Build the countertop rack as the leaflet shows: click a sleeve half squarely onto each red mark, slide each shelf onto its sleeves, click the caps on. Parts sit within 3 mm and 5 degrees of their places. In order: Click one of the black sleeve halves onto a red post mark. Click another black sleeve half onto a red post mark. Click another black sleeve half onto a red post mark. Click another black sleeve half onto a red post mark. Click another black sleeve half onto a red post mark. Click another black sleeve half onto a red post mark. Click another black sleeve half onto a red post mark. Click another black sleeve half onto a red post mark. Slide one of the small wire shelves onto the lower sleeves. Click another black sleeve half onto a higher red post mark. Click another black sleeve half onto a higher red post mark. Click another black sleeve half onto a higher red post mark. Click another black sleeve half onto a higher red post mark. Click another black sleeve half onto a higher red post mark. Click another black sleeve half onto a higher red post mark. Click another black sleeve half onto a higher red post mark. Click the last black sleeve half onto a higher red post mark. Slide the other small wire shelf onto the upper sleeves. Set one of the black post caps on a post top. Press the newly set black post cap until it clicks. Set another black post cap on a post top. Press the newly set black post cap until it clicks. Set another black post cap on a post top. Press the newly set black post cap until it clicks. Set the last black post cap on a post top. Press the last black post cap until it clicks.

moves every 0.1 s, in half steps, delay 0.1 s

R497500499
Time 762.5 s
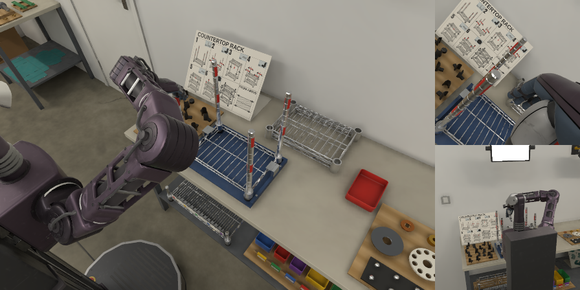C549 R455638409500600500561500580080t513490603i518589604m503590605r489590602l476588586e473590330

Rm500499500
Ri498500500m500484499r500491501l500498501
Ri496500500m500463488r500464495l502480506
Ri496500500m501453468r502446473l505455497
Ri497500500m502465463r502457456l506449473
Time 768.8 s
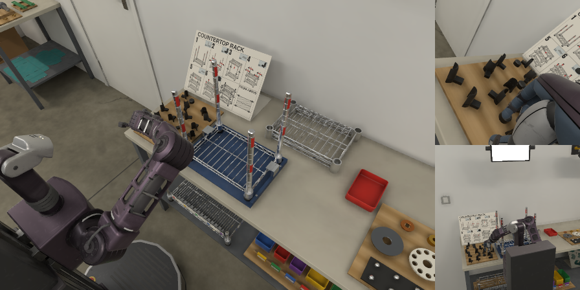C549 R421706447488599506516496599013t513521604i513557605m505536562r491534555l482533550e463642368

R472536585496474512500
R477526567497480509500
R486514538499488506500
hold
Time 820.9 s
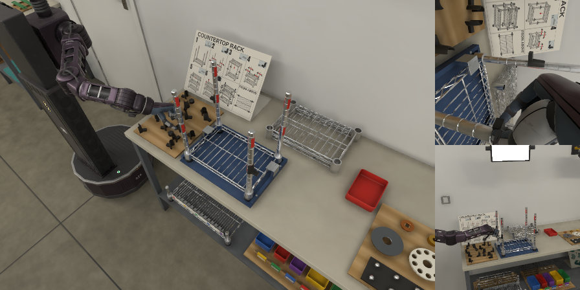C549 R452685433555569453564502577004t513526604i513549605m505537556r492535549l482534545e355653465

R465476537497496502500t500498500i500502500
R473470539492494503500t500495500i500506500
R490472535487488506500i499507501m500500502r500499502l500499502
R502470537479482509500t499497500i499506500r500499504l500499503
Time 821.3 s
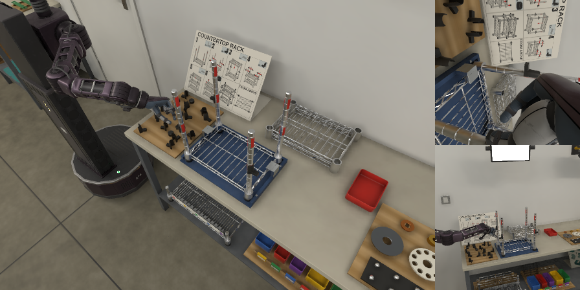C549 R446681439555568452562504578007t513524604i513551605m505537556r492535549l482534545e347649464

R508468542474476512500
R509468547473474513500i500502500m500500502r500500503l500500502
R507470548475472514500
R505474549475472514500m500500502r500500502l500500501
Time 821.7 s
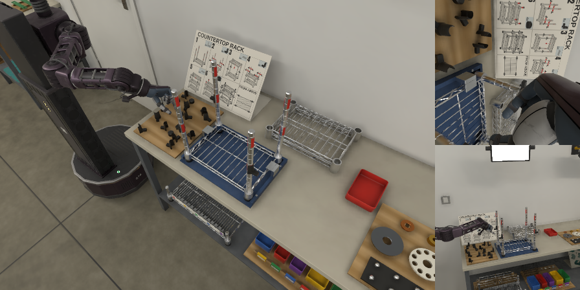C549 R447675446558565450549522584013t512521604i513557605m506537558r492534553l482533548e348641464

R507478551475474514500m500500502l501499502e518462510
R506480553474472512500e521462510
R506482553474472512500m500500502
R505486552475472514500
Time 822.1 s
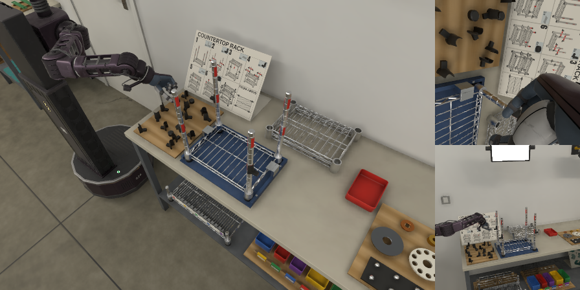C549 R449670456561561450530540587014t512521604i513558605m506537560r492534555l482533550e352634466

R503488553475472514500
R501492554475470514500
R500494552478470514500
R500496552478472514500
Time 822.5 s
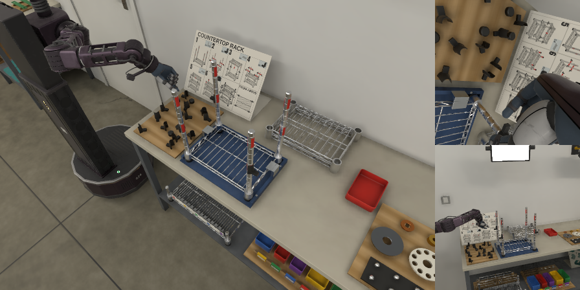C549 R450668466566559453509557582014t512521604i513558605m506537562r492534555l482533550e355628468

R499498553478472514500
R497500554476470515500
R496502553478470514500
R495504551478470514500
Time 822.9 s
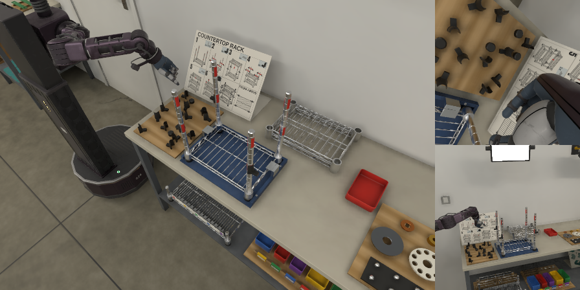C549 R450667476569558457486568572014t512521604i513558605m506537562r492534555l482533550e359624471

R495506551478470514500
R492508550478470514500
R491510549478470514500
R488512548481470515500
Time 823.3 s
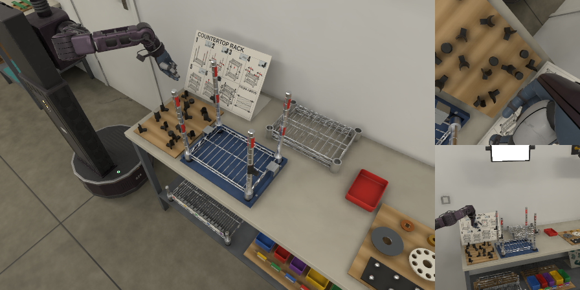C549 R449669486572559463466576555014t512521604i513558605m506537562r492534555l482533550e364621474

R487512546481470515500e524484518
R486514545481468515500e524472525
R486516545482468516500e524466530
R483518544482470516500e523466532
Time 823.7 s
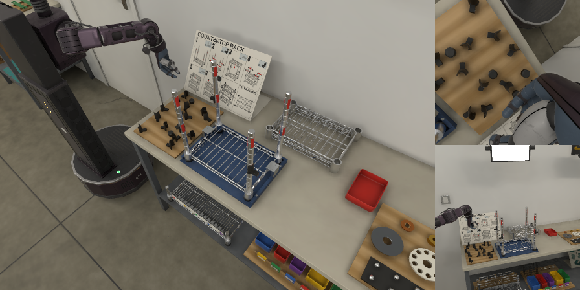C549 R446671495573562470448578535014t512521604i513558605m506537562r492534555l482533550e368618477

R485516539484474515500e522474526
R485514531486478511500e517486520
R490508521491484508500
hold
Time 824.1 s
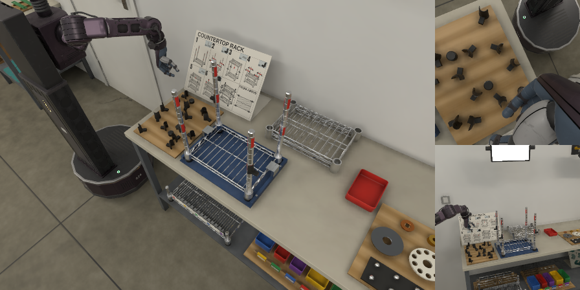C549 R443675503571566476436575516014t512521604i513558605m506537562r492534555l482533550e372612483

R498500504
hold
R499500503500500500500
hold
B506494500
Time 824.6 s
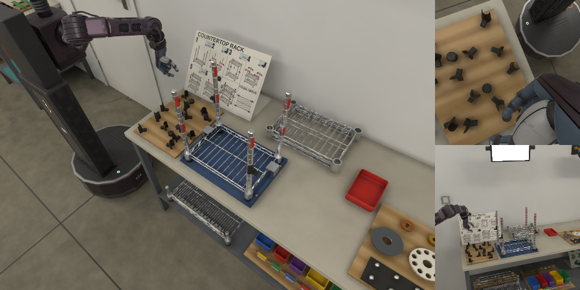C549 R443676504571567477434574512014t512521604i513558605m506537562r492534555l482533550e373612483

R498498501 B516485500
B528475500
B536467500
B541462500
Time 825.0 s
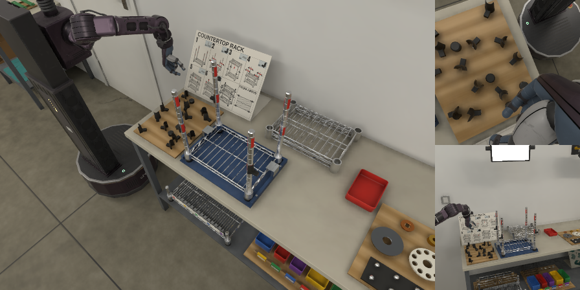C549 R453675506571567477434574512014t512521604i513558605m506537562r492534555l482533550e381612485

B544459500
B542461500
B536466500
B528474500
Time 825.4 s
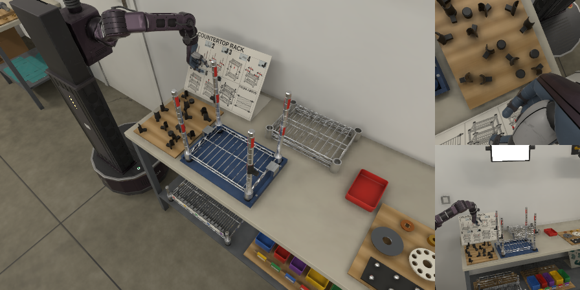C549 R478676510571567477434574512014t512521604i513558605m506537562r492534555l482533550e404612489

B517484499
hold
hold
hold
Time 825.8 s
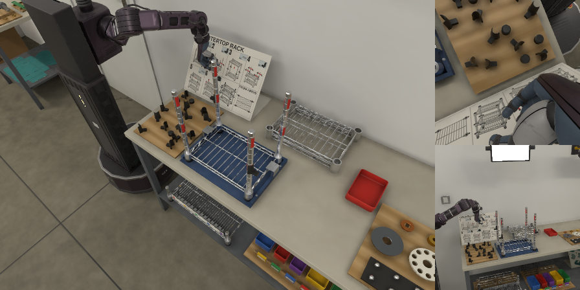C549 R486676511571567477434574512014t512521604i513558605m506537562r492534555l482533550e415612491

hold
hold
hold
hold
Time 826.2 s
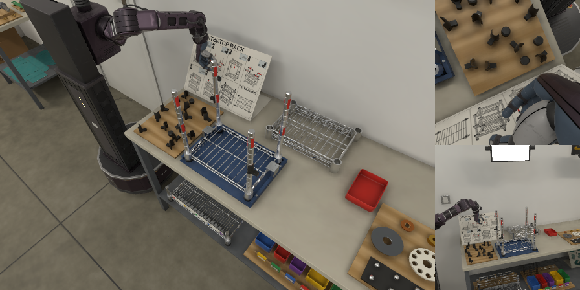C549 R485676511571567477434574512014t512521604i513558605m506537562r492534555l482533550e415612490

hold
R493506512495492503500e507490510
R488516522489482509500e512480523
R480524532484474513500e519482526
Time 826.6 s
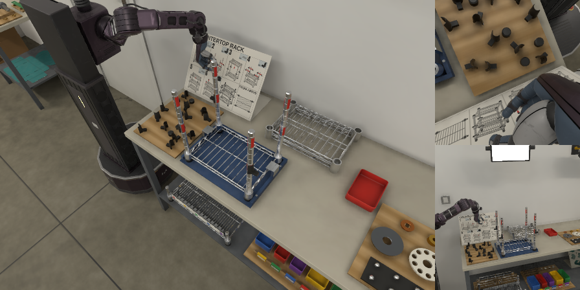C549 R485676512571567478432573508014t512521604i513558605m506537562r492534555l482533550e415612491

R474528533484472515500
R470532534482468516500e523496521
R469534532482468516500e525486531
R469532532482468516500e525486531
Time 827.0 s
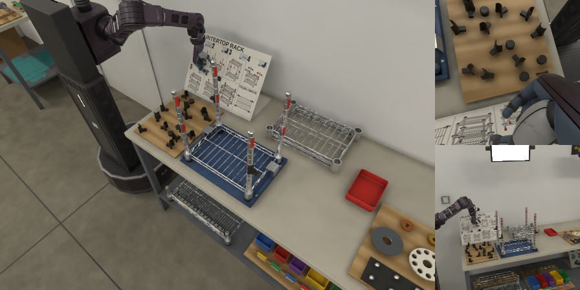C549 R479683518567572484426565485014t512521604i513558605m506537562r492534555l482533550e419609496

R466532529483468518500e525496524
R467534526484468520500e525500524
R466534522486468519500e525492534
R464534521486468519500e525494531
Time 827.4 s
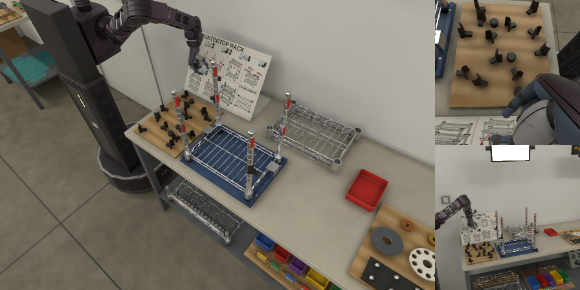C549 R473690524561579489424553462014t512521604i513558605m506537562r492534555l482533550e424607502

R463534519486468519500
R461536518484468520500e528508525
R462536515484468520500e528500536
R460534512485468521500e526502533
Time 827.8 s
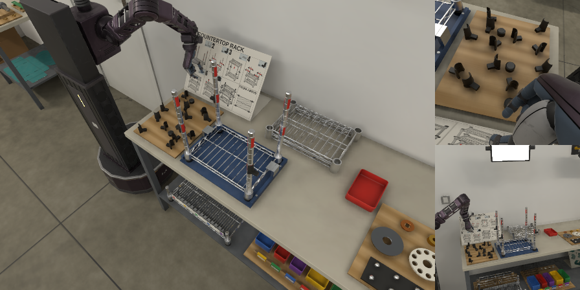C549 R465697527552585493429538440014t512521604i513558605m506537562r492534555l482533550e429607507

R460532512487468520500e525510524
R458532508489468519500e525512524
R458532506487468520500e526504536
R457530504488468522500e526508536
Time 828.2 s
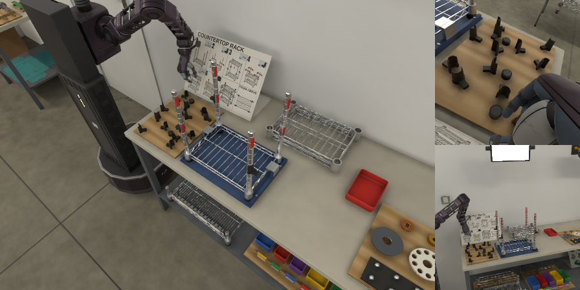C549 R457704529541591496441523423014t512521604i513558605m506537562r492534555l482533550e434608514

R456530502488468522500
R457526499488470522500
R458526498490470521500e525518527
R463522498490474518500e522508538
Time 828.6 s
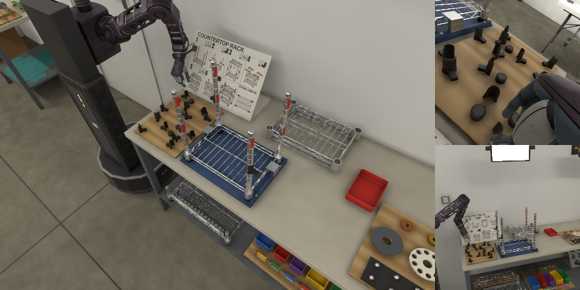C549 R448710529527596495457507410014t512521604i513558605m506537562r492534555l482533550e439611520

R471516500493480514500e516506532
R481508500e509506513
R493502500498496504500
hold
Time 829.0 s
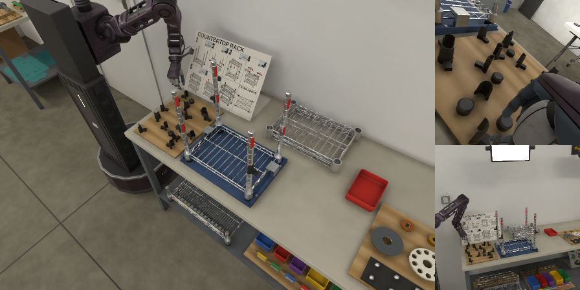C549 R443713529520598493468500405014t512521604i513558605m506537562r492534555l482533550e443613525

R498500501500500500500
hold
hold
R498526501
R497552499
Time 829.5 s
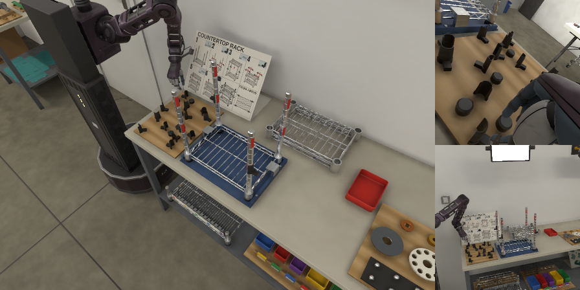C549 R443713529520598493468500405014t512521604i513558605m506537562r492534555l482533550e443613525

R499562498e529562505
R500554500e525546517
R497540502e518536517
R497526502
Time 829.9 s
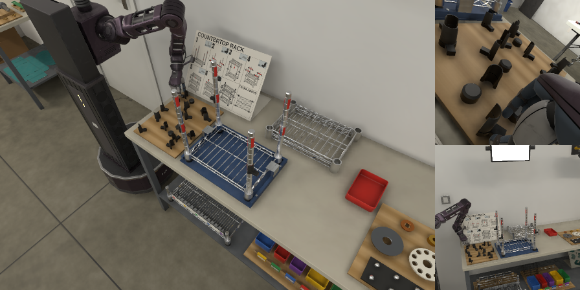C549 R443725528520598493468500405014t512521604i513558605m506537562r492534555l482533550e448623526

R498512501502498499500
hold
hold
hold
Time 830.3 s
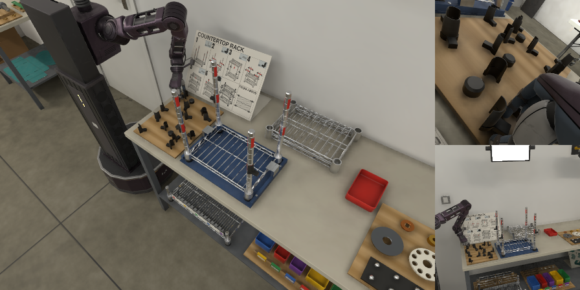C549 R443727528520598494468501405014t512521604i513558605m506537562r492534555l482533550e450627527

hold
hold
hold
R497500499
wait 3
Rt500505500i500496500
hold
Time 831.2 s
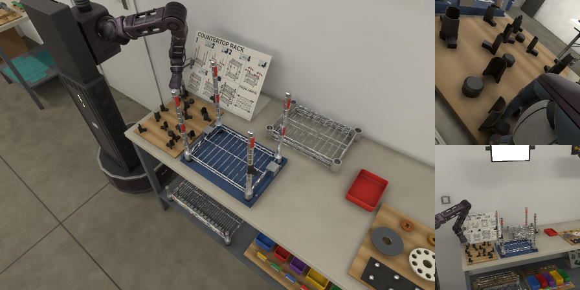C549 R443728528520598494468501405013t512521604i513558605m506537562r492534555l482533550e450627527

hold
Rt500504500i500496500
Rt500504500i500496500
Rt500504500i500496500
